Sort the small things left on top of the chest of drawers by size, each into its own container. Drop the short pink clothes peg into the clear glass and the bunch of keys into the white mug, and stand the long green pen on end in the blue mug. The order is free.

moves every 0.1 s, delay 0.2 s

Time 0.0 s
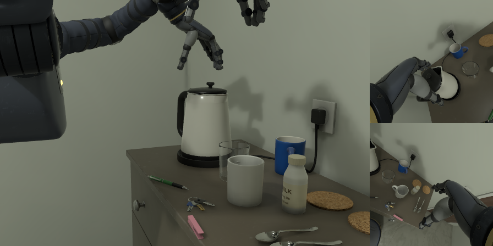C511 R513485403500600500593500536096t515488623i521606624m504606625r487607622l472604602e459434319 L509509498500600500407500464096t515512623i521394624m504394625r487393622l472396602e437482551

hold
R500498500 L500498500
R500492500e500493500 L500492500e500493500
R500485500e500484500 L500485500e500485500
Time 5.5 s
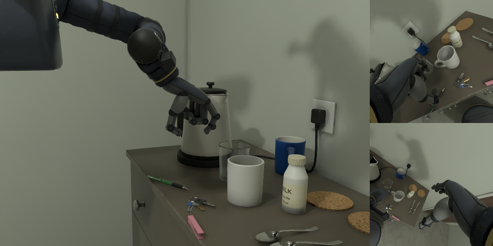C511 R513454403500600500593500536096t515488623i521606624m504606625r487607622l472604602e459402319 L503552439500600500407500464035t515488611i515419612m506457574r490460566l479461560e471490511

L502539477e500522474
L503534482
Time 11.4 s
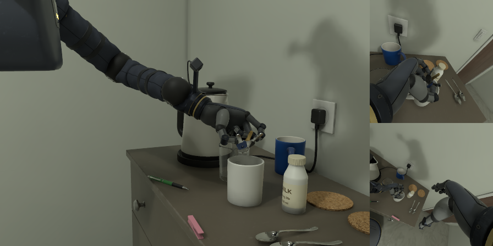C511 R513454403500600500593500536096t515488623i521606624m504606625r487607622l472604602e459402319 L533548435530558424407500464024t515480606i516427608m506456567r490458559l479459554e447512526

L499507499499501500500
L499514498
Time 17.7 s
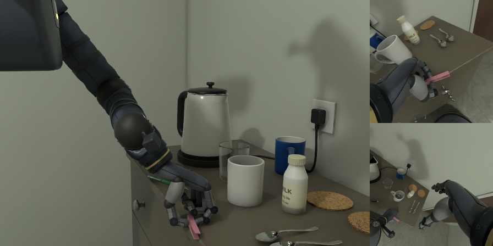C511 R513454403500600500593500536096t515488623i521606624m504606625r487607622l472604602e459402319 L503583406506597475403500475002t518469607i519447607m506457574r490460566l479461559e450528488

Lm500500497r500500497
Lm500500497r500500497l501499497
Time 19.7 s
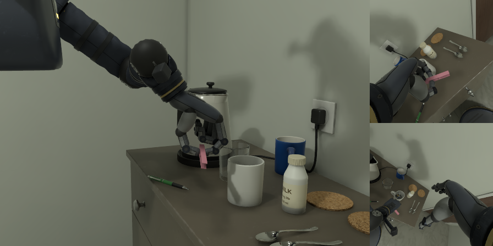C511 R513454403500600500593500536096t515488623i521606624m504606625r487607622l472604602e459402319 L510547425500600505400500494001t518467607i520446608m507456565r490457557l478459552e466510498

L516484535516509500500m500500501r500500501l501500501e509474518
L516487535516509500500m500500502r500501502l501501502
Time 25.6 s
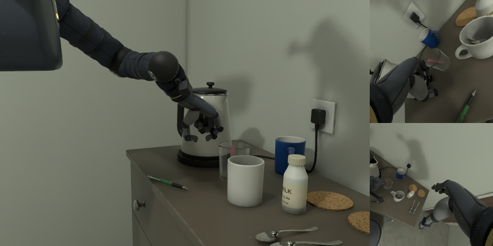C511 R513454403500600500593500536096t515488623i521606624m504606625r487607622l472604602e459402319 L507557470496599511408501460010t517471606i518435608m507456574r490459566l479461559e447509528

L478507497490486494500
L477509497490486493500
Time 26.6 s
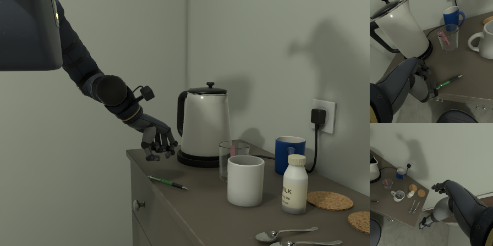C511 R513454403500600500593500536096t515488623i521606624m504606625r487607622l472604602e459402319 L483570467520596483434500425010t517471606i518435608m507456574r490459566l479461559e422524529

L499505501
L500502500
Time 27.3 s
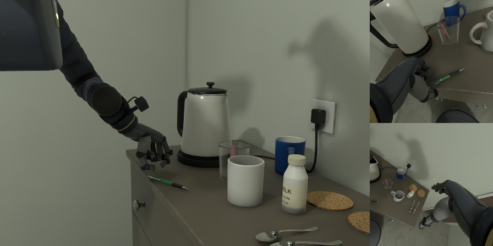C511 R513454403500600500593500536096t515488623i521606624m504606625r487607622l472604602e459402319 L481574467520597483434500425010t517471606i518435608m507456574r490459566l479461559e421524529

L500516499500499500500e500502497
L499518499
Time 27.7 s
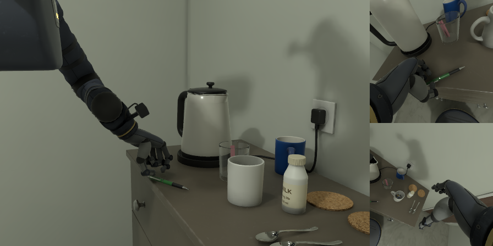C511 R513454403500600500593500536096t515488623i521606624m504606625r487607622l472604602e459402319 L481581466520597483435500424010t517471606i518435608m507456574r490459566l479461559e421525528

L500509500
hold
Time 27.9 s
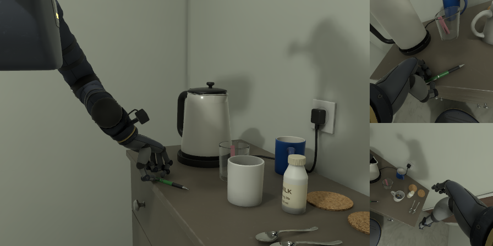C511 R513454403500600500593500536096t515488623i521606624m504606625r487607622l472604602e459402319 L481582466520597483435500424010t517471606i518435608m507456574r490459566l479461559e420526527

hold
Lt500496501i500505501
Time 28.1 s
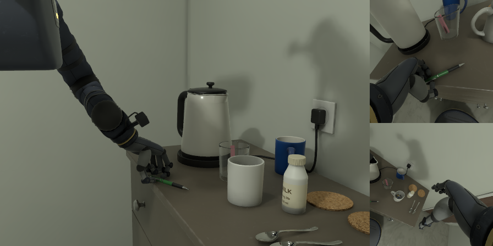C511 R513454403500600500593500536096t515488623i521606624m504606625r487607622l472604602e459402319 L481583466520596483435500424010t517471606i518435607m507456574r490459566l479461559e420526527

hold
Li500505500
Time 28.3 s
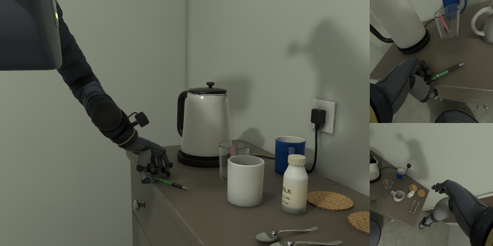C511 R513454403500600500593500536096t515488623i521606624m504606625r487607622l472604602e459402319 L481583466520596483435500424008t517470606i518437608m507456574r490459566l479461559e420526527

Lt500497500i501505500
Li501505500
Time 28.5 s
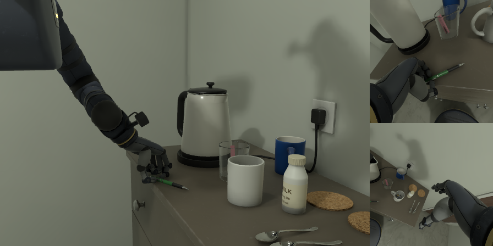C511 R513454403500600500593500536096t515488623i521606624m504606625r487607622l472604602e459402319 L481583466520596483435500424005t518468606i518440608m507456574r490459566l479461559e420526527

Lt500497500i501505500
Lt500500499i500501499
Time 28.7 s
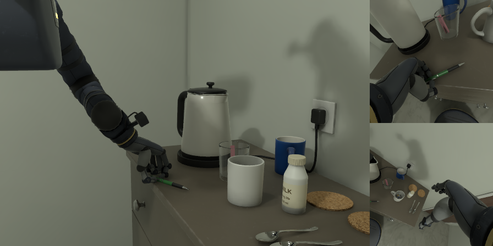C511 R513454403500600500593500536096t515488623i521606624m504606625r487607622l472604602e459402319 L481583466520596483435500424002t518467606i519442608m507456574r490459566l479461559e420526527

Lt500497498i500503498m500500498r500500498l500500499
Lt501494497i501505496m500500497r500500497l500500497
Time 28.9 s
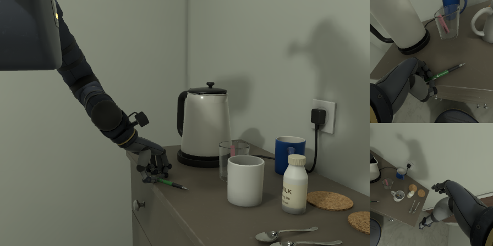C511 R513454403500600500593500536096t515488623i521606624m504606625r487607622l472604602e459402319 L481583466520596483435500424002t518467606i519443608m507456574r490459566l479461559e420526527

L499503501i501506497m500500497
Lt500494498i501507497m500500497r500500497l501500497
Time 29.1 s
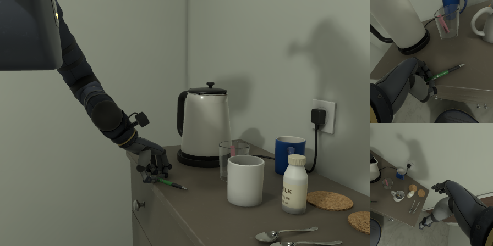C511 R513454403500600500593500536096t515488623i521606624m504606625r487607622l472604602e459402319 L481583466520596483435500424001t518466605i519443607m507456573r490459564l479460558e420526527

Li501507498m500500497r500500497
Lm500500497l501499498
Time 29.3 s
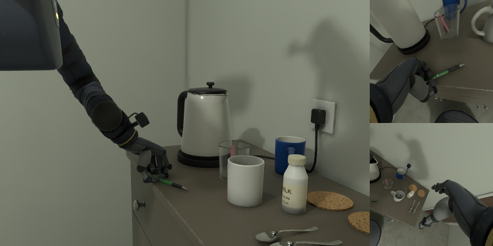C511 R513454403500600500593500536096t515488623i521606624m504606625r487607622l472604602e459402319 L481583466520596483435500424000t518465605i519444607m507456571r490459562l479460556e420526527

Lm500500497r500500497l500500498
hold
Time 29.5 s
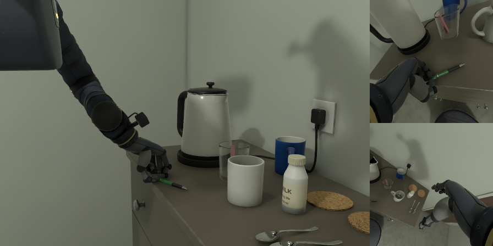C511 R513454403500600500593500536096t515488623i521606624m504606625r487607622l472604602e459402319 L481583466520596483435500424000t518465605i519444607m507456569r490460561l479460555e420526527

L499500500m500500497r500499497l500500498
L500494500
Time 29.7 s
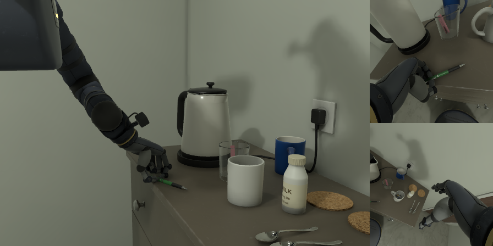C511 R513454403500600500593500536096t515488623i521606624m504606625r487607622l472604602e459402319 L481583466520596483435500424000t518465605i519444607m507456567r491460559l479460553e420526527

L501488500i501507496m500500497
L501484501t501497498i501505497r499499499l500499499
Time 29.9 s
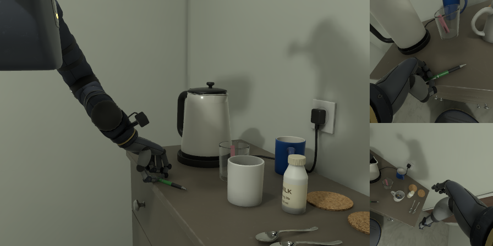C511 R513454403500600500593500536096t515488623i521606624m504606625r487607622l472604602e459402319 L481582466520597483435500424000t518465606i519444608m507456565r491459557l479460552e420526527

L503481501t500499499i500503498m500499498e506494505
L507477501m500499500l500499500e510493505
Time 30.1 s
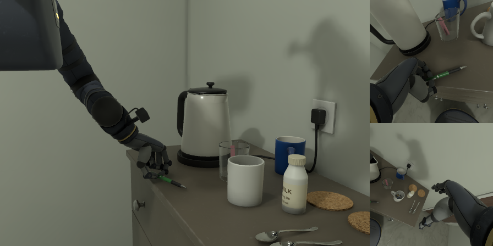C511 R513454403500600500593500536096t515488623i521606624m504606625r487607622l472604602e459402319 L481579466520597483435500424000t518465605i519444608m507456564r490458557l479460552e420525528

L514473503r500499500e513492504
L522469505t500499500m500500502r500500501e516491504
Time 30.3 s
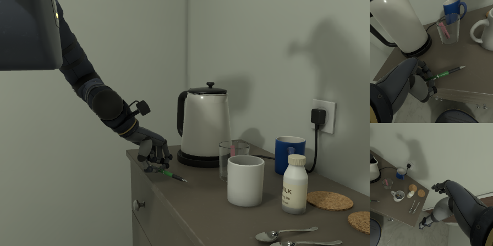C511 R513454403500600500593500536096t515488623i521606624m504606625r487607622l472604602e459402319 L483572467520597483435500424001t518465605i518443608m507455563r490458557l478459552e423524529

L530468507e520489503
L536469509e523487503
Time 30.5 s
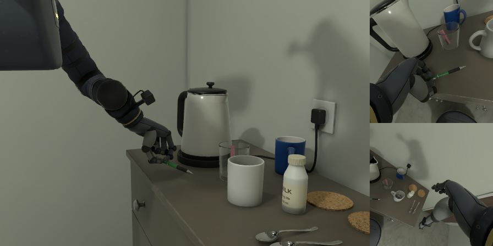C511 R513454403500600500593500536096t515488623i521606624m504606625r487607622l472604602e459402319 L489565468520596483435500424001t518466606i518443608m507455564r490458557l478459552e426522529

L541470511501502502500e526484502
L544472511503506504500e530480501
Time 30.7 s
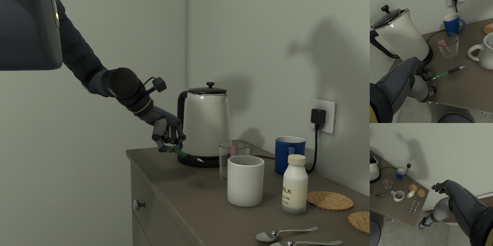C511 R513454403500600500593500536096t515488623i521606624m504606625r487607622l472604602e459402319 L497559470519597483434500424001t518466606i518443608m507455565r490458558l478459552e431519530

L543475511506509506500e532477500
L541479511508511507500e531476498
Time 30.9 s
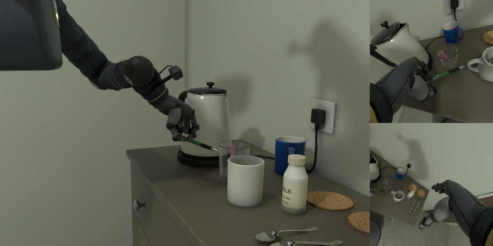C511 R513454403500600500593500536096t515488623i521606624m504606625r487607622l472604602e459402319 L507553473515598485430500428001t518466606i518443608m507455565r490458558l478459552e437515530

L539482509509513508500
L536484508510513508500t500498499l500500501
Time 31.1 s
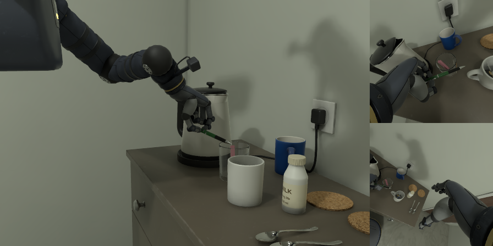C511 R513454403500600500593500536096t515488623i521606624m504606625r487607622l472604602e459402319 L513550475510599489426500433001t518466606i518443608m507455565r490458558l478459552e444510530

L533486508511513507500t500497498i501505497m500500499l501500500
L531488508511513506500t500498499i501504498r500499499l500500499
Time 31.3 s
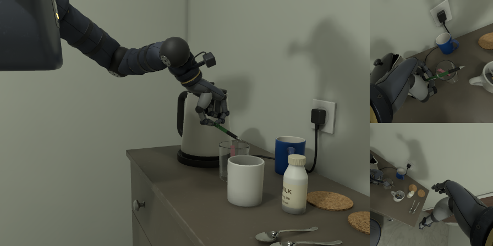C511 R513454403500600500593500536096t515488623i521606624m504606625r487607622l472604602e459402319 L523545477501600498418500442001t518466606i518443608m507455565r490458558l478459552e451505528

L529489507511513506500t500497499i501505498
L528489507511513505500t500496498i501505497m500500499e520479491
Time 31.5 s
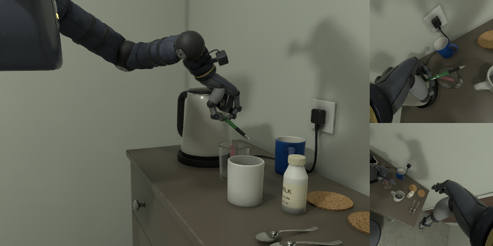C511 R513454403500600500593500536096t515488623i521606624m504606625r487607622l472604602e459402319 L528543479497600504414500449001t518466606i519443608m507455564r490458557l479459552e456500526

L527490507511513505500i501506496e519479491
L526491507512513504500t500495498i501507496r500500499
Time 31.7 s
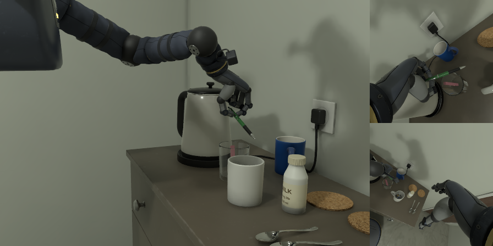C511 R513454403500600500593500536096t515488623i521606624m504606625r487607622l472604602e459402319 L536540481493599516408500460001t518466606i519444608m507455564r490457557l478459551e460496524

L525492506512513503500t501494497
L525492505512513503500
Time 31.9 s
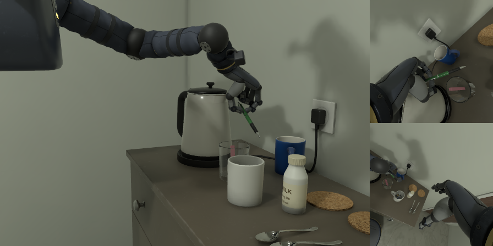C511 R513454403500600500593500536096t515488623i521606624m504606625r487607622l472604602e459402319 L541539483492596525405500469001t518465606i519444607m507455563r490457556l478459551e464492522

L524493505512513503500t501493497i502508496
L523493506513513502500
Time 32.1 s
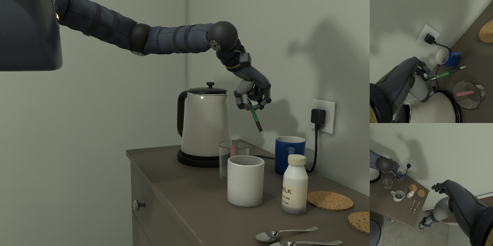C511 R513454403500600500593500536096t515488623i521606624m504606625r487607622l472604602e459402319 L545537484492594532403500476000t518465605i519444608m507455563r490457556l478459551e467489519

L522493506513513501500
L522494505512513500500
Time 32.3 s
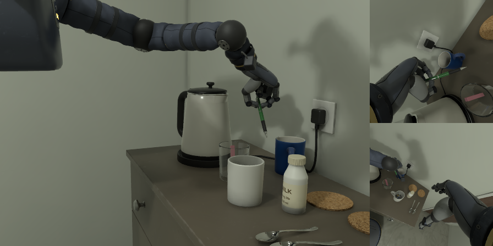C511 R513454403500600500593500536096t515488623i521606624m504606625r487607622l472604602e459402319 L551536486493590542401499486000t518465605i520444608m507455563r490457556l478459551e470486517

L521494504512513499500
L520495504513513499500e506490493
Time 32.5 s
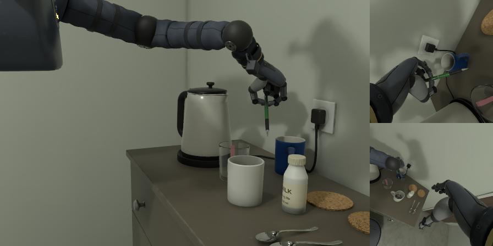C511 R513454403500600500593500536096t515488623i521606624m504606625r487607622l472604602e459402319 L556534487497586551400500496000t518465605i520445608m507455563r490457556l478459551e471484514

L519495504513513499500e505490494
L518495504512513498500
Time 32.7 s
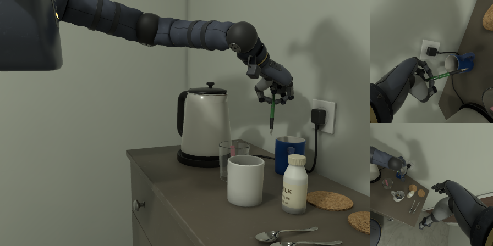C511 R513454403500600500593500536096t515488623i521606624m504606625r487607622l472604602e459402319 L562532489505579561400500508000t518465605i520444608m507455563r490457556l478459551e473482513

L516496504511512497500
L513497503511511497500
